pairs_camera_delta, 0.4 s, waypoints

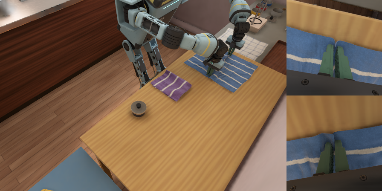R 433 -143 1242, -2 63 78, -72 -55 42, 6. L 630 -306 1377, -1 62 79, 72 55 -42, 6. Base. Camera 1745, 1 -63 -78

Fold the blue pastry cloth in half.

R: position x=+0 y=+2 z=+1 rotation rx=+0.1 ry=-0.1 rz=+0.1 grip=-5 | L: position x=+1 y=+1 z=+2 rotation rx=+0.3 ry=+0.0 rz=+0.1 grip=-5 | base forward=+0 left=+0 turn_left=+0.0
